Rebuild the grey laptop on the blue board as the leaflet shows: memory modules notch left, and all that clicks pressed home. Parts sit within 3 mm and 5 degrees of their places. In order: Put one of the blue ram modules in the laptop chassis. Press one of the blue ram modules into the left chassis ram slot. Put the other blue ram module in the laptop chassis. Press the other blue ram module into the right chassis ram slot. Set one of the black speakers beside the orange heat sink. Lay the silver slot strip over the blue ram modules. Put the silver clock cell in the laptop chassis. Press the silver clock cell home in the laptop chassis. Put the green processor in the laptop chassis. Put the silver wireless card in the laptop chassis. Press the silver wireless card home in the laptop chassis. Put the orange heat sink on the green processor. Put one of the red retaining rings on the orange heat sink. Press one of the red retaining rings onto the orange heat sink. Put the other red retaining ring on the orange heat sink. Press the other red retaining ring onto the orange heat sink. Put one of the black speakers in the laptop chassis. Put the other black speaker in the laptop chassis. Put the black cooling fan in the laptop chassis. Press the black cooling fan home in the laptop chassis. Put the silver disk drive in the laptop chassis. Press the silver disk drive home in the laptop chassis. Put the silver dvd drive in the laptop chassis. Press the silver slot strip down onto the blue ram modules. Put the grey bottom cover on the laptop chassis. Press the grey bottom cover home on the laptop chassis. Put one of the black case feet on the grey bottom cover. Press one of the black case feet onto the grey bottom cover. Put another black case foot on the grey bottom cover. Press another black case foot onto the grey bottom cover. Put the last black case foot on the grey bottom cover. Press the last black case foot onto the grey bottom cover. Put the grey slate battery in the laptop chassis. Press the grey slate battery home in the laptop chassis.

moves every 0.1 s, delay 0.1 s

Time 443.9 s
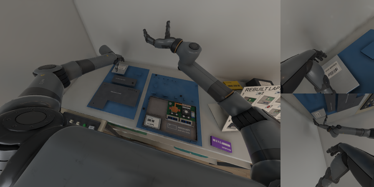C557 R517559388481463591407535494096t517487622i529606623m506607625r482607621e594583272 L448642416500600500474500403096t517521617i530386619m506385620r481385617e408570313 E515557

R490535508458510545500
R487538503459510542500e486509503
R485541498461511539500e487508503
R484542495462512536500e487508503
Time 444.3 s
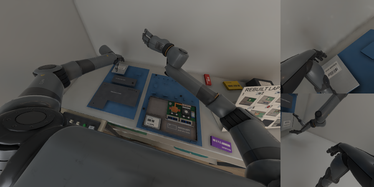C557 R514577393502523597406466510096t517487622i529606623m506607625r482607621e587588274 L448642416500600500474500403096t517521617i530386619m506385620r481385617e408570313 E515557

R482543492464512533500e487507503
R482544489466513528500e487507502
R484543487468513523500e488506502
R486539486472512517500e489505502
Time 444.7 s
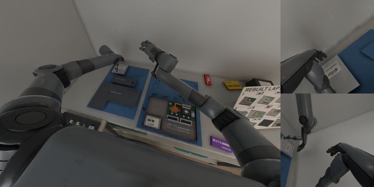C557 R506598388494571570437443553096t517487622i529606623m506607625r482607621e581591275 L448642416500600500474500403096t517521617i530386619m506385620r481385617e408570313 E515557

R490534487477511511500e490504502
R493528488482510507500e492504501
R494522490487508505500e493503501
R496516492490505503500
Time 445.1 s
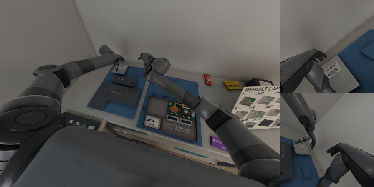C557 R501614382487590542459457580096t517487622i529606623m506607625r482607621e577593275 L448642416500600500474500403096t517521617i530386619m506385620r481385617e408570313 E515557

R498509495494503502500
R499503498
hold
hold
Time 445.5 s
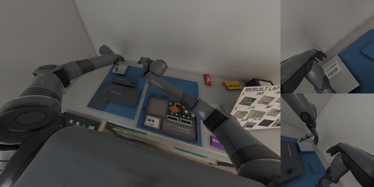C557 R499619379486593533465464587096t517487622i529606623m506607625r482607621e575594275 L448642416500600500474500403096t517521617i530386619m506385620r481385617e408570313 E515557

R496502504 L500492499
R490506509 L499484499
R482510515 L496476501500499499500
R476513520 L491472503499498498500t500503499i500497498m500497498r500497498
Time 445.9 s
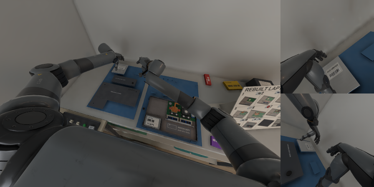C557 R496621382486593533465464586096t517487622i529606623m506607625r482607621e572594277 L447638416500600500474500403096t517521617i530386619m506385620r481385617e407569312 E515557

R472516524 L478475508499497495500t500504498i500496497m500496497r500496497
R470517526 L465482511498496492500e494488499
R471516525500500500500 L460488512497495492500e498490501
R474515521e461481514 L463491512498495492500
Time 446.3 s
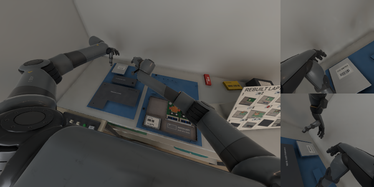C557 R484628392487593533465464587096t517487622i529606623m506607625r482607621e556591283 L436628420509600498480500402096t517523617i530383616m506381617r481382614e403564312 E515557

R482511515e471481511 L473493509499496494500t500503499
R490505510e480485507 L483495505499497497500
R496502505 L493497502
L498499500
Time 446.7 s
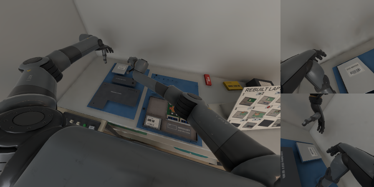C557 R477632398487594533465465587096t517487622i529606623m506607625r482607621e543583288 L426626423517598497485500401096t517524616i530382616m506381617r481381614e405562313 E515557

L500500500500500500500
L500500500
hold
Lt500500501i500501502m500507502r500501500
Lt500496502i499505504m500533501r502519503
